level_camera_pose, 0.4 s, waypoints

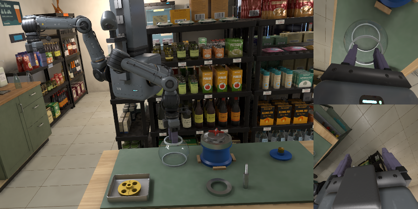R -689 207 1390, 0 100 0, -85 0 52, 94. L 40 585 1089, 0 100 0, 19 0 -98, 48. Base. Camera 716, -2 34 94, 100 7 0
R328552597500600500415500552094 L510646522500600500519500402048 B500500500

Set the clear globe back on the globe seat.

L510647522500600501522501402067
